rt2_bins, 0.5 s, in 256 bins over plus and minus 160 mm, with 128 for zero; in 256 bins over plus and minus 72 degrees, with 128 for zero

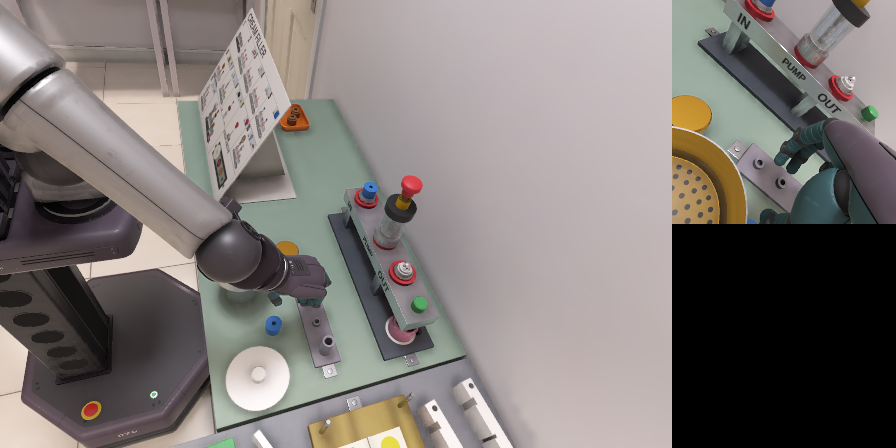R 399 -280 885, 0 0 -100, 99 14 0, 44, tips 15 17 124, 24 76 125, 6 76 125, -10 40 66, -21 39 59. Base. Camera 258 -582 1476, 34 56 -75, 93 -31 19

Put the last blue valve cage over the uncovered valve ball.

0 113 124 117 128 128 128 140 128 128 128 128 128 128 128 128 128 128 128 128 128 128 128 128 128 128
